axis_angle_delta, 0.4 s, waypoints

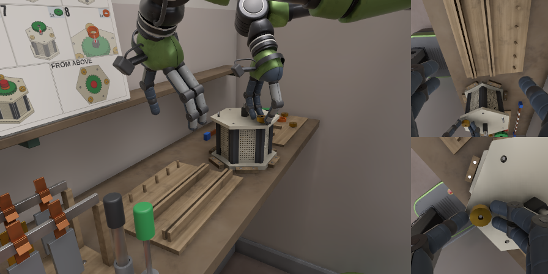R 414 152 141, 3 -1 -100, 88 -48 3, 27, tips 0 -22 145, 12 21 146, -12 22 147. L 475 402 202, -3 -21 -98, 99 -14 0, 99, tips 0 59 146, 12 -58 147, -12 -57 147. Base. Camera 134 777 351, 55 -75 -36, -81 -58 -3

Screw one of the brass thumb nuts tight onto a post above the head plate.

right position: -0.1 -0.4 0.1; rotation: 0.00 0.01 1.00 60.3; gripper: 3.0; thumb: 0.0 -0.2 0.1; index: 0.0 0.0 0.0; middle: 0.0 0.1 0.0
left position: 0.0 0.0 0.0; gripper: 10.0; thumb: 0.0 0.0 0.0; index: 0.0 0.0 0.0; middle: 0.0 0.0 0.0
base: 0.0 0.0 0.0
